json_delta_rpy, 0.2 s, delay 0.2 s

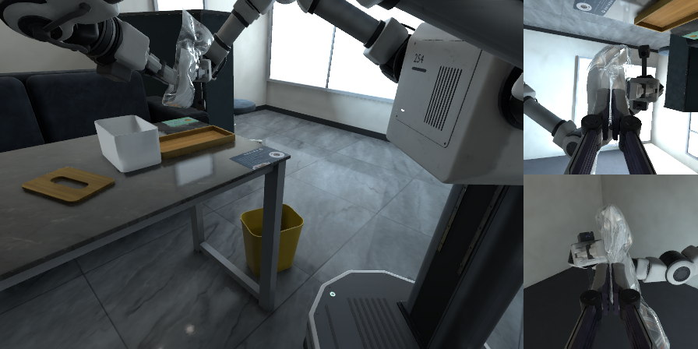R 630 -104 1010, 0 100 1, -100 0 0, 1. L 642 1 1022, -38 -80 -46, 91 -41 -4, 1. Camera 479 547 1096, -3 -89 -45, -100 2 4

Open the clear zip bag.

{"right": {"grip": 0.00}, "left": {"position": {"x": -0.7, "y": 5.5, "z": 0.2}, "rotation": {"roll": -1.5, "pitch": 0.4, "yaw": 5.1}, "grip": 0.00}}
